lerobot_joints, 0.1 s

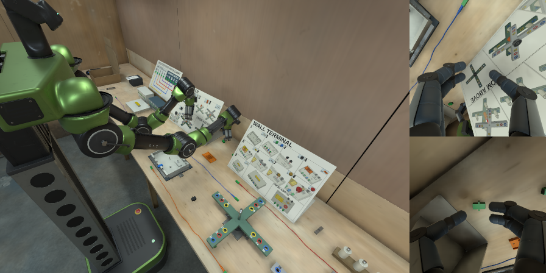R joints -4 49 54 35 -81 121, 766 -107 40, 1 1 -100, -43 -90 -2, 35, tips 0 -27 129, 12 26 131, -12 26 131. L joints -22 37 100 -37 -111 -140, 619 75 165, 0 0 -100, 77 64 0, 42, tips 0 29 145, 12 -29 146, -12 -30 146. Torso joints 518. Base. Camera 64 -772 780, 49 62 -61, 79 -61 2
{"right_j1.pos": -4.2, "right_j2.pos": 49.3, "right_j3.pos": 53.8, "right_j4.pos": 35.0, "right_j5.pos": -81.2, "right_j6.pos": 121.2, "right_grip.pos": 28, "right_thumb_x.pos": 0.0, "right_thumb_y.pos": -26.7, "right_thumb_z.pos": 129.4, "right_index_x.pos": 11.5, "right_index_y.pos": 25.6, "right_index_z.pos": 131.0, "right_middle_x.pos": -11.5, "right_middle_y.pos": 26.1, "right_middle_z.pos": 130.9, "left_j1.pos": -21.6, "left_j2.pos": 37.3, "left_j3.pos": 100.0, "left_j4.pos": -37.0, "left_j5.pos": -110.6, "left_j6.pos": -140.3, "left_grip.pos": 33, "left_thumb_x.pos": 0.0, "left_thumb_y.pos": 29.4, "left_thumb_z.pos": 144.6, "left_index_x.pos": 11.5, "left_index_y.pos": -28.8, "left_index_z.pos": 146.0, "left_middle_x.pos": -11.5, "left_middle_y.pos": -29.7, "left_middle_z.pos": 146.1, "t1.pos": 517.6, "forward.pos": 0.0, "left.pos": 0.0, "turn_left.pos": 0.0}

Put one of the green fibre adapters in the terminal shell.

{"right_j1.pos": -4.5, "right_j2.pos": 47.3, "right_j3.pos": 55.6, "right_j4.pos": 34.0, "right_j5.pos": -79.1, "right_j6.pos": 123.1, "right_grip.pos": 28, "right_thumb_x.pos": 0.0, "right_thumb_y.pos": -26.7, "right_thumb_z.pos": 129.4, "right_index_x.pos": 11.5, "right_index_y.pos": 25.6, "right_index_z.pos": 131.0, "right_middle_x.pos": -11.5, "right_middle_y.pos": 26.1, "right_middle_z.pos": 130.9, "left_j1.pos": -21.6, "left_j2.pos": 37.3, "left_j3.pos": 100.0, "left_j4.pos": -37.1, "left_j5.pos": -110.6, "left_j6.pos": -140.3, "left_grip.pos": 27, "left_thumb_x.pos": 0.0, "left_thumb_y.pos": 23.4, "left_thumb_z.pos": 143.6, "left_index_x.pos": 11.5, "left_index_y.pos": -23.7, "left_index_z.pos": 145.0, "left_middle_x.pos": -11.5, "left_middle_y.pos": -24.7, "left_middle_z.pos": 145.1, "t1.pos": 517.5, "forward.pos": 0.0, "left.pos": 0.0, "turn_left.pos": 0.0}
